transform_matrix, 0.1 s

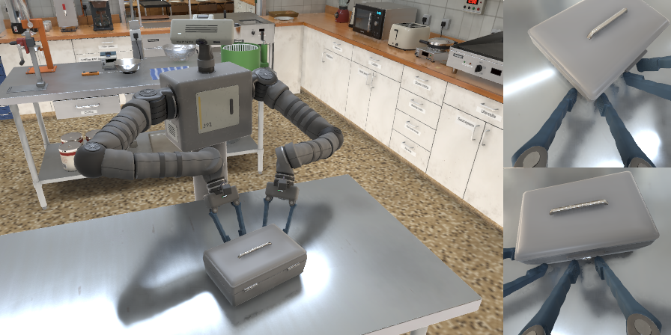R 541 -190 42, 59 0 -81, 1 -100 0, 32. L 573 -70 34, 36 -45 -82, -78 -62 0, 42. Camera 1369 -667 826, -74 47 -48, 54 84 0
right matrix: 0.807 0.005 0.590 0.541 0.006 -1.000 0.001 -0.190 0.590 0.003 -0.807 0.042; gripper: 0.032
left matrix: 0.510 -0.783 0.356 0.573 -0.642 -0.622 -0.448 -0.070 0.572 0.000 -0.820 0.034; gripper: 0.042

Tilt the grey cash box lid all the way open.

right matrix: 0.807 0.006 0.590 0.546 0.007 -1.000 0.001 -0.190 0.590 0.003 -0.807 0.048
left matrix: 0.510 -0.782 0.358 0.574 -0.642 -0.623 -0.447 -0.070 0.572 -0.002 -0.820 0.033; gripper: 0.041
